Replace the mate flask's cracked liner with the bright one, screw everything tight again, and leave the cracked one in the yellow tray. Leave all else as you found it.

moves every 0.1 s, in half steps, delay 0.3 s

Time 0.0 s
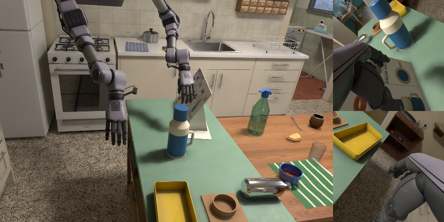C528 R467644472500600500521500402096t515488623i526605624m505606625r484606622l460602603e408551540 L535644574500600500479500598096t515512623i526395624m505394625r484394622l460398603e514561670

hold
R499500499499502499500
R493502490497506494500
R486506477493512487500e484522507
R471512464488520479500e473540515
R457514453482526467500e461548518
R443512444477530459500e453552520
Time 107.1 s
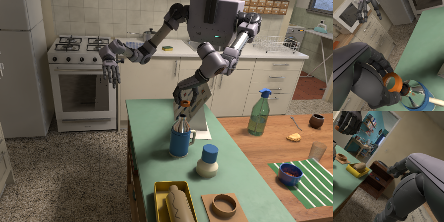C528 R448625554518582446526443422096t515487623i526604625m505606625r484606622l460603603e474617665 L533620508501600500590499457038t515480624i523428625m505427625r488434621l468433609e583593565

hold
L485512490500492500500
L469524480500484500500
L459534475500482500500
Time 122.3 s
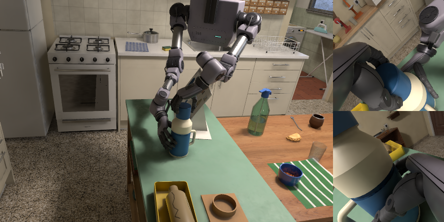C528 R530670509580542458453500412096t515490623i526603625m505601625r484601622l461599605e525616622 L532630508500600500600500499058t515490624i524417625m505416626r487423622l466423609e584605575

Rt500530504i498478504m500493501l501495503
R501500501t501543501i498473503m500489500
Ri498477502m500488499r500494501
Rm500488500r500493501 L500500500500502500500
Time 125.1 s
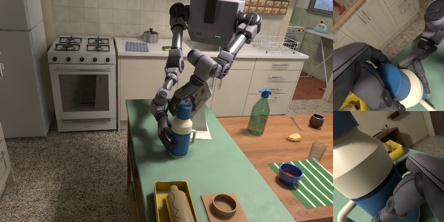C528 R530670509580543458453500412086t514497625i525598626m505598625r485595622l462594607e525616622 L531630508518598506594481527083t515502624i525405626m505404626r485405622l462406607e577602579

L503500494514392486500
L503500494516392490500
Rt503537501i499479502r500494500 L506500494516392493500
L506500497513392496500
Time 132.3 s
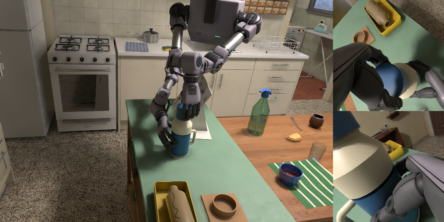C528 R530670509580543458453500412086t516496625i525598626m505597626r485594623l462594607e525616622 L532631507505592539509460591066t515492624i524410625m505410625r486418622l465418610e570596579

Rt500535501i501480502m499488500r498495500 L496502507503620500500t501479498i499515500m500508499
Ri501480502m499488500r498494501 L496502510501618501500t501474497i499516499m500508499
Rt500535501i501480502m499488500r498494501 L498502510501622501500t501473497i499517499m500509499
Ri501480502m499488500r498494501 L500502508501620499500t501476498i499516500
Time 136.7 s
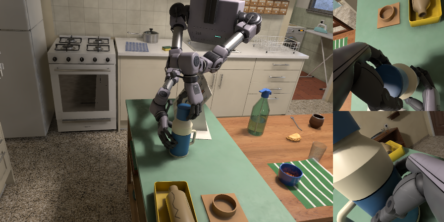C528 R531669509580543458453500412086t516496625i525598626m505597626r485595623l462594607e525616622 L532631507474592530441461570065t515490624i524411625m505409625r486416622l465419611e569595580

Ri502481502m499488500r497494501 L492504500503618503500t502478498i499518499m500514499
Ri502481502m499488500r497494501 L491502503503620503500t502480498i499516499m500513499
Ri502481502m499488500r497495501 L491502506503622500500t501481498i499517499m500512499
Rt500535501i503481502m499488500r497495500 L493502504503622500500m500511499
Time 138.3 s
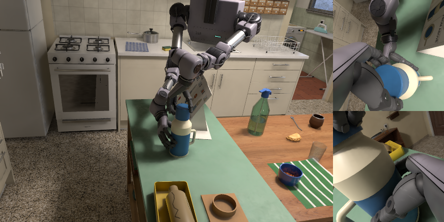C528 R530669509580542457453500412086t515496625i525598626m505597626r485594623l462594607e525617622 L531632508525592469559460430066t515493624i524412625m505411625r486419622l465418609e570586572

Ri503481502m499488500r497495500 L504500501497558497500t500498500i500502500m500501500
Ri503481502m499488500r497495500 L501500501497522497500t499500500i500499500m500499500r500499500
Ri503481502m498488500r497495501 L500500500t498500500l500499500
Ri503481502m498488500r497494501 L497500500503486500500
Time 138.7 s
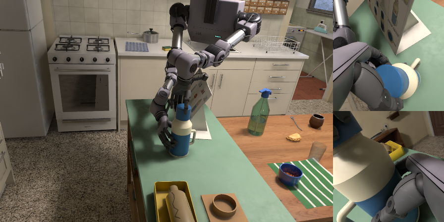C528 R530669509580542457453500412086t515496625i525597626m505597626r485595622l462594607e525617622 L532632508500592460502460408068t516494625i524411625m505410625r486419622l465418609e568584572

Ri503481502m498488500r497494501 L496500499511450500500t499500500i500499500m500499500r500498500l500498500
Rt501535501i503481502m498488500r497495500 L496500496518418505500t499502500i500497500m500496500r500496500l499497500
Ri503481502m498488500r497495500 L494500494521404507500t500502500i500497500m500497500
Ri503481502m498488500r497495500 L497500494520404512500t500502500m500499500l499498500
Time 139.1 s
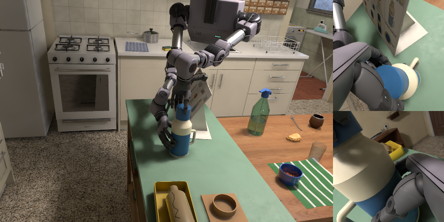C528 R530669509580542457453500412086t514496625i525597626m505597626r485595623l462594607e525617622 L532632508505593463513463408071t515496624i524410625m505409625r486418622l464417609e569582570

Ri503481502m498488500r497494501 L499498493518404516500m500501500
Ri503481502m498488500r497494501 L503502494517404520500r500497500
Ri503481502m498488500r497494501 L504502496512402521500m500501500r499493500l499495499
Ri503481502m498488500r496495501 L506502497508402523500l499494499
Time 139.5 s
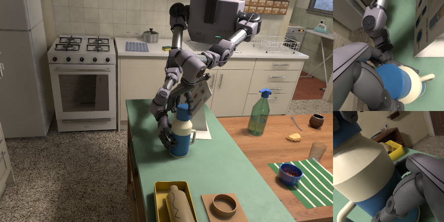C528 R530670509580543458453500412086t514496625i525597626m505597626r485595622l462594607e525616622 L531632508516597485572477434076t515498624i525407625m505407625r486414622l464414609e575585567

Ri503481502m498488500r496495501 L504502499504404524500l499496499
Ri503481502m498488500r496495500 L506502500501418521500t501497500i500504500m500503500r500504500l501507501
Rt502535501i503481502m498488500r496496500 L501500501501452513500t501495500i499506500m500505500l501505501
Ri503481502m498488500r496496500 L500500500t500495500i499506500m500505500r500505500l501504500
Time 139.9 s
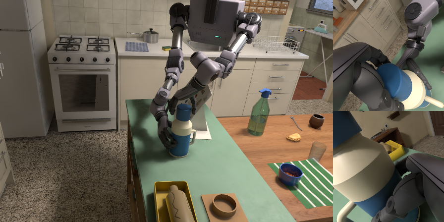C528 R530670509580543458453500412086t514496625i525597626m505597626r485595623l462594607e525616622 L532632508506600499600494495076t514499624i525407625m505407625r485408622l462408608e582603575

Ri503481502m498488500r496494501 Lt500495500i499506500m500505500r500505500l500500499
Ri503481502m498488500r496494501 Lt500495500i499506500m500505500r500505500l500499499
Ri503481502m498488500r496495501 Lt500495500i499506500m500505500r500505500l500498498
Ri503481502m498488500r496495500 Lt500501500i500501500m500505500r500505500
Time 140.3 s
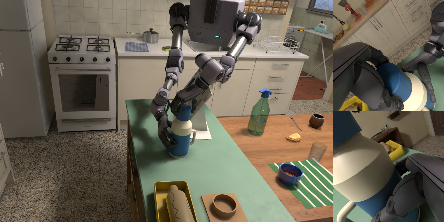C528 R530670509580543458453500412086t514496625i525597626m505597626r485595623l462594607e525616622 L532632508500600500599500516065t515493624i524414625m505413625r486413622l465418611e584608579

Ri503481502m498488500r496495500 Lt500497500i500502500m500501500r500505500
Ri503481502m498488500r496495500 Lt501480498i499510499m500504499l500502499
Ri503481502m498488500r496494501 Lt502465494i499518498m500508498l501504500
Ri503481502m498488500r496494501 Lt503458490i498522497m500511498
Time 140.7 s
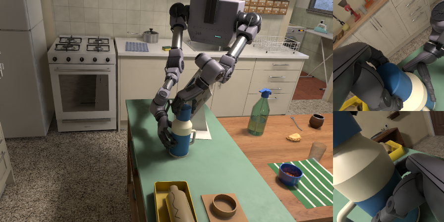C528 R530670509580543458453500412086t514496625i525597626m505597626r485595622l462594607e525616622 L532632508500600500599500516062t515493624i524416625m505417626r486420622l464417609e584608579

Ri503481502m498488500r496494501 Lt503460491
Ri503481502m498488500r496495501 Lt504460489i498525496m500514497r500502500l501503500
Ri503481502m498488500r496495500
Ri503481502m498488500r496495500
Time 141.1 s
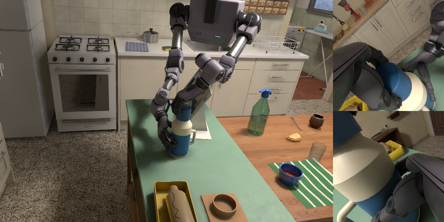C528 R530670509580543458453500412086t515496625i525598626m505597626r485595623l462594607e525616622 L532632508500600500599500516058t514489624i524416625m505416625r486421622l465421609e584608579

Ri504481502m498488500r496495500
Ri504481502m498488500r496494501
Ri504481502m498488500r496494501
Ri504480502m498488500r496494501
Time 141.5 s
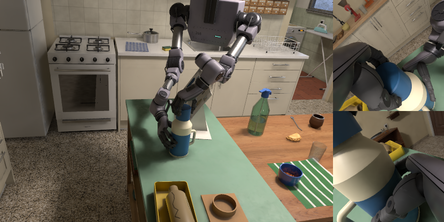C528 R530670509580543458453500412086t515496625i525598626m505597626r485595622l462594607e525616622 L532632508500600500599500516057t514489624i524416625m505416625r487423622l466424609e584608579

Ri504480502m498488500r496495501 L500500500500504500500
Ri504481502m498488500r496495501 L500500500499518501500
Ri504481502m498488500r496495500 L500500500500530500500
Rt502535501i504480502m498488500r496496500 L500500500500536500500
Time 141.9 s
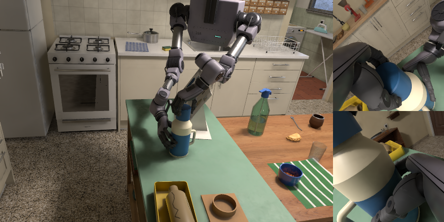C528 R530670509580543458453500412086t515496625i525598626m505597626r485595623l462594607e525616622 L532632508500600500599500515057t514488624i524416625m505416625r487423622l466424609e584608579

Ri504480502m498488500r496495500 L499500501500536500500
Ri504481502m498488500r496495501 L500500503500536500500
Ri504481502m498488500r496494501 L499500501500536500500
Ri504481502m498488500r496495501 L500500500501538501500
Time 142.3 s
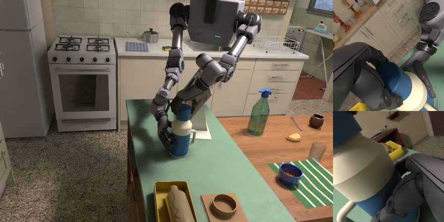C528 R530670509580543457452500412086t515496625i525598626m505597626r485595622l462594607e525617622 L532632508500600500600500493057t517488624i524416625m505416625r487423622l466424609e585605574

Ri504481502m498488500r496495501 L501500501501538501500
Ri504481502m498488500r496495500 L501500501500538500500t498460490
Ri504481502m498488500r496495500 L500500503500534500500
Ri504481502m498488500r496495500 L500500503500528500500
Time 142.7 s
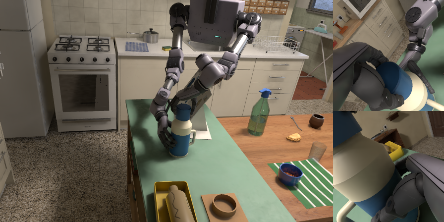C528 R530670509579543456452499412086t515496625i525597626m505597626r485595623l462594607e525617622 L532632508500600500595500469057t519488624i524416625m505417625r487423622l466424609e584599569

R500500500500500500500i504481502m498489500r496494501 L500500500500500500500t493460489m500513498
Ri504481502m498489500r497494501
Ri504481502m498489500r497494501
Rt499535501i504480502m498488500r496495501 Lt494461489
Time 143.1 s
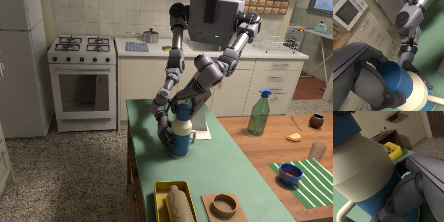C528 R530670509578543454450498413086t516496625i525597626m505597626r485594622l462594607e526618623 L532632507500600500591500458057t522488624i524416625m505417625r487423622l466424609e584595567

Ri504481502m498489500r496496500
Ri504481502m498489500r496496500 L501500501t496463490i498524496
Ri504481502m498489500r496496500 Lt497482497i499512499m500507499
Rt499534501i503481502m498489500r498495501 Lt501500500i500500501m500501500
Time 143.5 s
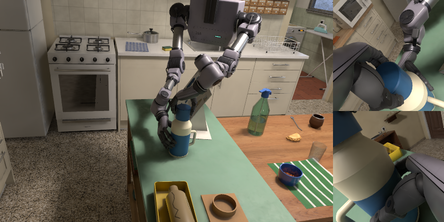C528 R530670509578543454450499414086t517496625i525597626m505597626r485594623l462594607e527618623 L532632507500600500592500461057t518488624i524415625m505416626r487423622l466424609e584596567

Rt499516502i502491501m499495500r498498500 Li500499500m500499500r500499500l500499500
Rt501500500i500500501m500500501r500499500 Lt499500500
Rt501500500i500501500m500501500r500501500l500501500 Lt499499500i500499500m500499500r500498500l500498500
Rt501500500 Lt499500500i500498500m500499500r500497500l499498500
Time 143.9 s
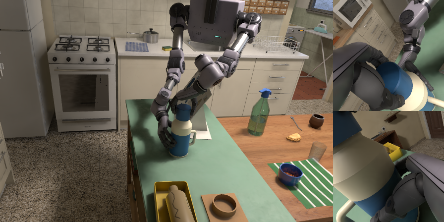C528 R530670509578543455450499413086t516496625i525597626m505597626r485594622l462594607e526617623 L532632507500600500592500461061t520491624i524414626m505415626r487423622l466423609e584596567

R501500501t501500500i500499500m500501500r500502500l500501499 L500482500t498504500i500495500m500495500r499494500l499495500
Ri500501500m500502500r500502500l500502499 L501456501t496509500i501492500m500491500r499488500l498489500
R487494507t500497500i500503500m500506500r500505500l499505498 L501436501t496511500i501490500m500490500r499487500l497488499
R466486519t499495499i500505499m500507500r499508500l498508496 L501432501t497510500i501492501m500490500r499487500l498489497
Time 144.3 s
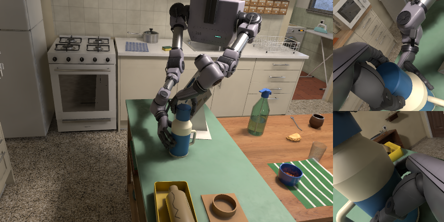C528 R530670509579543456451499413091t516493625i525600626m505598626r485595622l462594607e526617623 L532631508500600500591500460065t519492624i524412625m505413626r486420622l465420609e584596567

R450482529m500505499r499508499 L499432501t499508500i501490500m500490500r499489500l498491496
R443480533t499497499l499505497 L500432503i501495499m500494499
R444476532m500501499r500503499 L501448501t500502500m500498499
R444472532 L501476499501500499500i500501500m500501500
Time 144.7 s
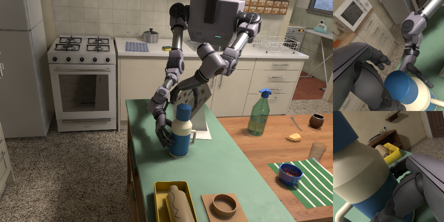C528 R524667512579543456452499413096t516490624i526605625m505605626r484603622l461598605e525620627 L532618508500600499591500459090t515505624i525399626m505400626r485403622l462408608e583592565

R444468532r500501500 L500496500m500502500
R444468532
R459472523 Li500498499
R480486511
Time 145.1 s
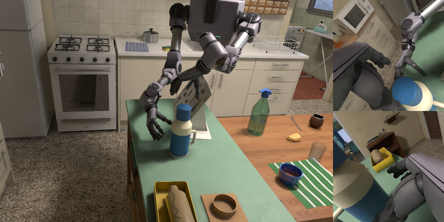C528 R513662519579543456451499413096t516488623i526606624m505606625r484606621l461598605e521624633 L532611508500600500591500459091t515507624i525402627m505398625r484400622l462405607e582590564

hold
hold
hold
hold
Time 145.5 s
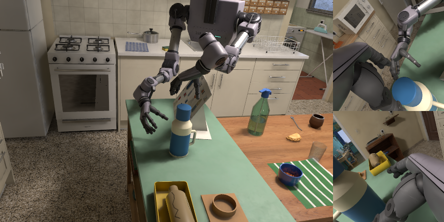C528 R507658522579543456452499413096t516488623i526606624m505606625r484607621l461598605e518626636 L532611508500600500591500459090t515507624i525405627m505399625r484400622l462405607e582590564

hold
hold
hold
hold
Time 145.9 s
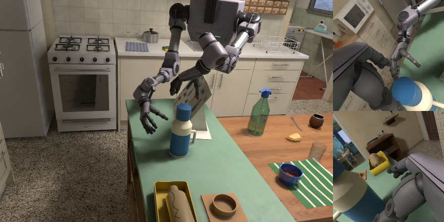C528 R507658522579543456452499413096t516488623i526606624m505606625r484607621l461599605e518626636 L532611508500600500591500459090t515507624i525405627m505399625r484400622l462405607e582590564

hold
hold
hold
hold
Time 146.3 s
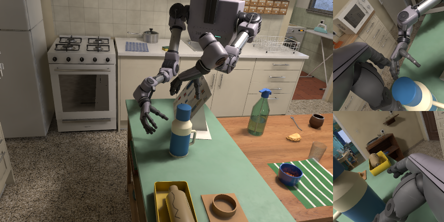C528 R507658522579543456452499413096t516488623i526606624m505606625r484607621l461599605e518626636 L532611508500600500591500459090t515507624i525405627m505399625r484400622l462405607e582590564

hold
hold
hold
hold
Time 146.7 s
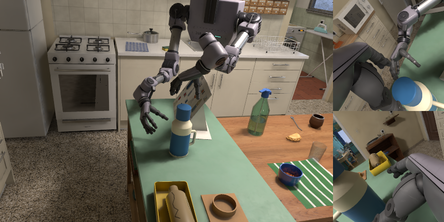C528 R507658522579543456452499413096t516488623i526606624m505606625r484607621l461599605e518626636 L532611508500600500591500459090t515507624i525405627m505399625r484400622l462405607e582590564

hold
